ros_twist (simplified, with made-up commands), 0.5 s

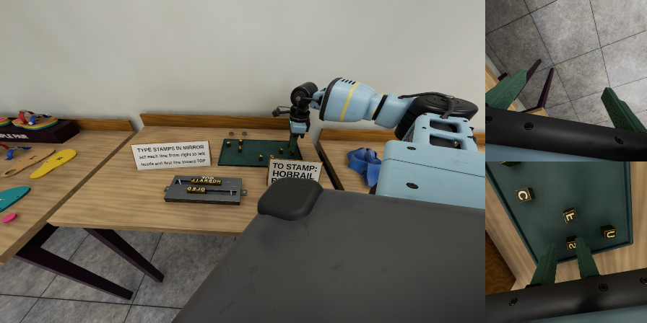R 341 -631 62, 1 -1 -100, 50 -87 1, 27. L 418 285 314, 0 0 -100, 0 100 0, 110. Base. Head -52 41. Camera 164 -67 460, 46 -59 -66, -79 -61 0

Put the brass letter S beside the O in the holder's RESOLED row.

right_twist: {linear: {x: -0.016, y: -0.025, z: -0.002}, angular: {x: 0.01, y: 0.00, z: -0.01}}
right_gripper: {position: 0.027}
left_twist: {linear: {x: 0.000, y: 0.000, z: 0.000}, angular: {x: 0.00, y: 0.00, z: 0.00}}
left_gripper: {position: 0.110}
cmd_vel: {linear: {x: 0.000, y: 0.000}, angular: {z: 0.000}}
head: {pan: 0.00, tilt: 0.00}
